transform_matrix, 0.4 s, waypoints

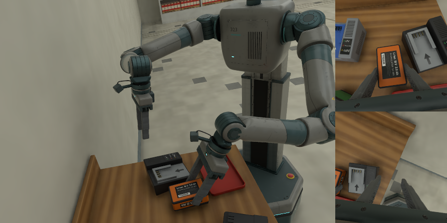R 707 -155 156, 15 -8 -99, -50 -87 -1, 62. L 773 111 42, 40 -33 -85, -64 -77 0, 75. Camera 1195 489 684, -61 -61 -50, -63 76 -16
right matrix: 0.853 -0.500 0.152 0.707 -0.494 -0.866 -0.079 -0.155 0.171 -0.008 -0.985 0.156; gripper: 0.062
left matrix: 0.656 -0.642 0.397 0.773 -0.547 -0.767 -0.335 0.111 0.520 0.002 -0.854 0.042; gripper: 0.075

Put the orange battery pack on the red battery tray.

right matrix: 0.854 -0.496 0.158 0.707 -0.489 -0.868 -0.085 -0.156 0.179 -0.005 -0.984 0.156
left matrix: 0.722 -0.526 0.450 0.760 -0.447 -0.850 -0.278 0.110 0.529 0.000 -0.849 0.105; gripper: 0.064
